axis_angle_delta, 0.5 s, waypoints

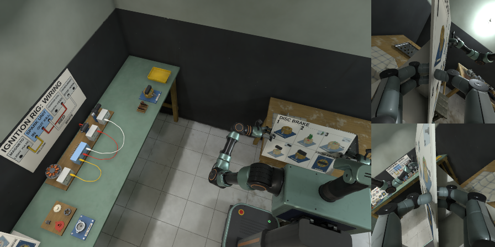R 456 -229 228, 24 96 -13, 83 -28 -49, 0, tips 0 -10 129, 12 7 130, -12 7 130. L 463 138 228, 20 -97 -14, -84 -24 49, 0, tips 0 10 129, 12 -7 130, -12 -7 130. Base. Camera -315 439 1433, 49 17 -85, 31 -95 -1

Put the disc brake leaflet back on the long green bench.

right position: 0.0 0.1 3.8; rotation: 0.62 -0.76 0.20 0.3; thumb: 0.0 1.0 -0.7; index: 0.0 -0.8 -0.5; middle: 0.0 -0.9 -0.5
left position: 0.0 -0.1 3.9; rotation: -0.73 -0.48 0.49 0.7; thumb: 0.0 -1.0 -0.7; index: 0.0 0.8 -0.5; middle: 0.0 0.9 -0.5
base: 0.0 0.0 0.0
